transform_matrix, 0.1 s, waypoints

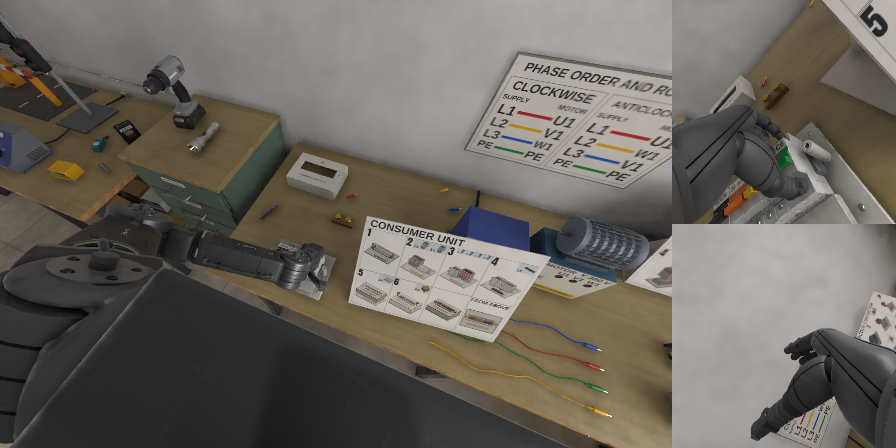R 449 -381 1531, 85 52 7, 53 -84 -15, 81, tips 13 -10 103, 18 89 104, 3 89 105, -11 90 102, -24 88 86. L 369 192 848, 1 3 -100, -100 1 -1, 34, tips 13 -7 104, 13 -71 105, 6 -36 62, -9 -34 55, -18 -33 50. Base. Head 22 58. Camera 116 25 1554, 49 20 -85, 38 -93 0
right matrix: 0.015 0.528 0.849 0.449 -0.165 -0.837 0.522 -0.381 0.986 -0.148 0.075 1.531; gripper: 0.081; thumb: 0.013 -0.010 0.103; index: 0.018 0.089 0.104; middle: 0.003 0.089 0.105; ring: -0.011 0.090 0.102; little: -0.024 0.088 0.086
left matrix: -0.014 -1.000 0.014 0.369 -0.999 0.015 0.032 0.192 -0.032 -0.014 -0.999 0.848; gripper: 0.034; thumb: 0.013 -0.007 0.104; index: 0.013 -0.071 0.105; middle: 0.006 -0.036 0.062; ring: -0.009 -0.034 0.055; little: -0.018 -0.033 0.050
base: 0.000 0.000 0.000
head: 0.386 1.011

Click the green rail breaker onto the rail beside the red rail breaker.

right matrix: 0.013 0.528 0.849 0.448 -0.165 -0.837 0.523 -0.381 0.986 -0.147 0.076 1.532
left matrix: -0.014 -1.000 0.018 0.369 -0.999 0.015 0.031 0.192 -0.032 -0.017 -0.999 0.850; index: 0.013 -0.072 0.105; ring: -0.009 -0.034 0.054
base: -0.001 0.000 -0.001
head: 0.383 1.011
